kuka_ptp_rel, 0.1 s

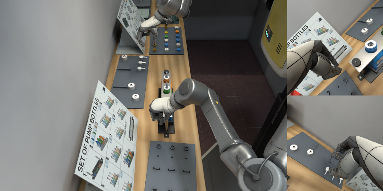R joints 82 77 -113 124 26 -46 99, 601 -302 1082, 0 0 -100, 100 0 0, 33, tips 15 26 134, 26 75 135, 7 75 135, -11 44 71. L joints 34 50 -64 128 16 -74 68, 536 144 1004, 1 -1 -100, -97 26 -1, 0, tips 16 -38 134, 18 -59 135, 7 -47 71, -11 -45 63. Torso joints 901. Base. Camera 550 769 1760, 6 -71 -70, -100 -4 -4

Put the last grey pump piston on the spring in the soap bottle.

R: PTP_REL {A1 0.06, A2 0.03, A3 -0.01, A4 0.04, A5 0.07, A6 -0.01, A7 -0.04}
R: GRIP(33.4)
L: PTP_REL {A1 1.55, A2 -2.57, A3 -0.62, A4 1.07, A5 -0.44, A6 -3.70, A7 1.19}
L: SET_ring({ring_x 0.0, ring_y -0.2, ring_z -1.4})
